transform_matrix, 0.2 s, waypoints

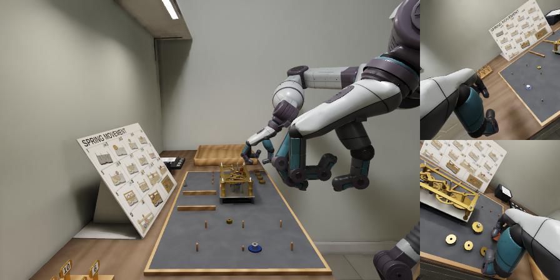R 618 -240 65, -1 -1 -100, 98 -17 -1, 20, tips 24 30 133, 25 87 135, 9 54 93. L 637 474 211, 0 0 -100, -100 9 0, 19, tips 24 -31 133, 25 -86 135, 8 -54 93. Base. Camera 793 851 357, 3 -99 -16, -100 -2 -3
right matrix: 0.175 0.985 -0.009 0.618 0.985 -0.175 -0.010 -0.240 -0.011 -0.007 -1.000 0.065; gripper: 0.020; thumb: 0.024 0.030 0.133; index: 0.025 0.087 0.135; middle: 0.009 0.054 0.093
left matrix: -0.091 -0.996 -0.001 0.637 -0.996 0.091 0.003 0.474 -0.003 0.001 -1.000 0.211; gripper: 0.019; thumb: 0.024 -0.031 0.133; index: 0.025 -0.086 0.135; middle: 0.008 -0.054 0.093
base: 0.000 0.000 0.000

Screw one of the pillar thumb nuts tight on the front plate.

right matrix: 0.081 0.997 -0.003 0.616 0.997 -0.081 -0.001 -0.245 -0.001 -0.003 -1.000 0.042; gripper: 0.021; thumb: 0.024 0.029 0.133; middle: 0.008 0.054 0.093
left matrix: -0.091 -0.996 -0.002 0.637 -0.996 0.091 0.004 0.474 -0.004 0.003 -1.000 0.210; gripper: 0.020; index: 0.026 -0.086 0.135
